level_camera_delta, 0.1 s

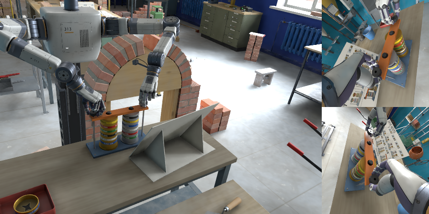R -242 638 1041, 0 100 0, 100 0 6, 26, tips 16 25 124, 23 66 125, 6 66 125, -10 43 56, -22 42 51. L -20 639 1176, 0 100 0, 24 0 97, 26, tips 16 -26 124, 24 -67 126, 6 -66 125, -10 -43 56, -22 -42 51. Base. Camera 856, 5 49 87, 100 -10 0

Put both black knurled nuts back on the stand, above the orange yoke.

R499502501500527500485t501518495i499491498m500492497r500500500l501500500 L499502500500528500485t502483495i498509498m500506498r500501500l500500500 B500500500
